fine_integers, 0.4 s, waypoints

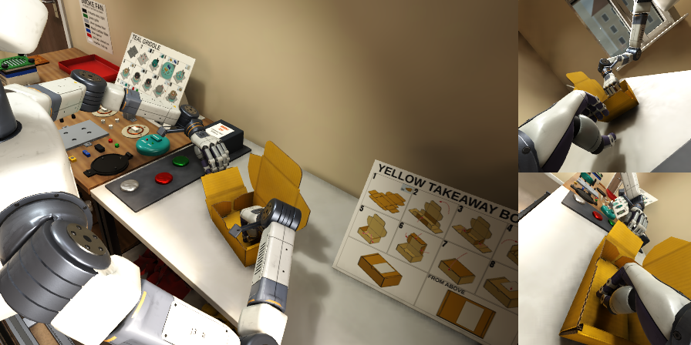R 513 -21 816, 3 11 -99, 17 98 11, 0, tips 13 47 122, 22 50 125, 4 50 124, -12 51 122, -27 53 109. L 549 236 868, 0 -61 -79, 0 79 -61, 36, tips 15 -22 124, 21 -72 125, 3 -72 125, -13 -72 122, -28 -74 109. Base. Camera 72 -609 1575, 50 64 -59, 81 -58 6
51346,-2118,81616,2694,31094,1722,0,1328,4667,12219,2210,4998,12548,353,4997,12432,-1222,5093,12179,-2729,5312,10929,54890,23608,86819,-32,-29685,10196,3550,1539,-2158,12411,2089,-7196,12536,346,-7220,12490,-1255,-7241,12175,-2783,-7440,10923,0,0,0

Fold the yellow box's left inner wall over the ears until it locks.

51338,-2337,80876,2721,31154,1578,0,1718,6173,11582,1971,3883,12043,450,4469,12205,-1223,5086,12180,-2736,5305,10930,54851,22011,86155,-12,-29681,10193,3602,1551,-2123,12416,2136,-7213,12533,341,-7240,12496,-1258,-7235,12178,-2773,-7393,10918,3,-12,1
